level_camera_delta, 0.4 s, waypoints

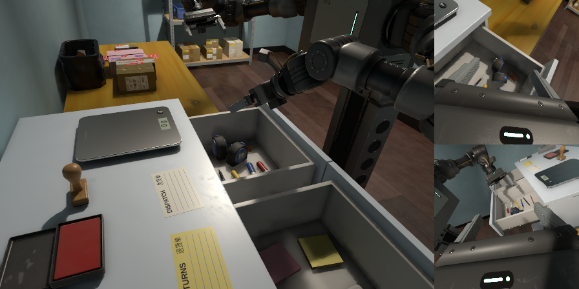R -28 250 1022, 31 27 -91, -95 13 -28, 110. L 96 358 718, -52 65 56, 73 0 68, 110. Camera 602, 1 58 82, 100 -2 0

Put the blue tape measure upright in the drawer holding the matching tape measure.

R500500500 L499501499500500500500
